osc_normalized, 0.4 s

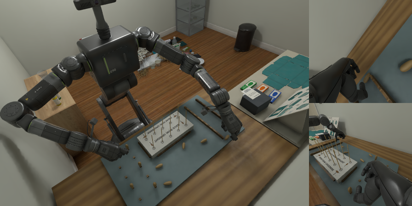R 429 -226 101, -19 54 -82, 94 34 0, 19, tips 16 23 106, 17 70 107, 6 44 74, -10 40 66, -21 39 59. L 691 254 45, 3 16 -99, -97 23 0, 18, tips 17 -24 106, 17 -70 108, 6 -44 74, -10 -40 66, -22 -39 60. Base. Camera 929 -308 878, -59 35 -72, 60 80 -10

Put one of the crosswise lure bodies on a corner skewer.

[0.000, 0.000, 0.000, 0.000, 0.000, 0.000, 0.59, 0.000, 0.000, 0.000, 0.000, 0.000, 0.000, 0.000, 0.000, 0.000, 0.000, 0.000, 0.000, 0.000, 0.000, 0.000, -0.003, 0.006, -0.090, -0.008, -0.009, -0.014, 0.70, 0.000, -0.020, 0.000, 0.000, 0.016, -0.003, 0.000, 0.000, 0.000, 0.000, 0.000, 0.000, 0.000, 0.000, 0.000, 0.000, 0.000, 0.000]
